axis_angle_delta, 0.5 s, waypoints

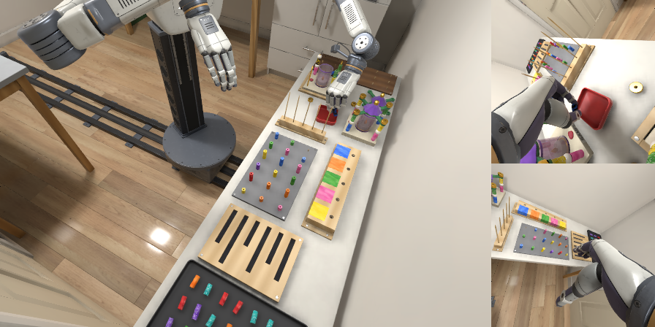R 504 -149 1088, 0 0 -100, 100 0 0, 96, tips 15 -12 123, 21 106 124, 4 106 125, -13 107 122, -28 104 102. L 646 246 856, 21 1 -98, -5 100 0, 3, tips 15 -33 124, 16 -58 126, 7 -44 64, -10 -42 57, -22 -41 52. Base. Camera 1014 -471 1517, -44 38 -81, 61 79 4

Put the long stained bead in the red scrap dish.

right position: 0.0 0.0 0.0
left position: -0.2 -0.2 -1.1; rotation: 0.04 -1.00 -0.02 2.1; gripper: 0.0; thumb: 0.1 -0.5 -0.1; index: 0.1 0.5 -0.1; middle: 0.0 0.0 0.3; ring: 0.0 0.0 0.1; little: 0.0 0.1 0.2
base: 0.0 0.0 0.0
